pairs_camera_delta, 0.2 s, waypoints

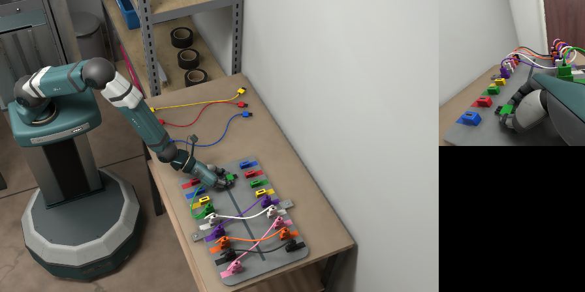R 32 112 1757, 78 11 61, 38 70 -60, 10, tips 16 28 124, 15 63 125, 7 43 69. Base. Camera 1434, 0 -65 -76

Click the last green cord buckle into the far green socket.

position x=+0 y=+0 z=+0 rotation rx=+0.1 ry=-0.1 rz=+0.0 grip=-10 thumb thumb_x=+3 thumb_y=+31 thumb_z=-12 index index_x=+6 index_y=-30 index_z=-14 middle middle_x=+0 middle_y=+0 middle_z=-3 | base forward=+0 left=+0 turn_left=+0.0
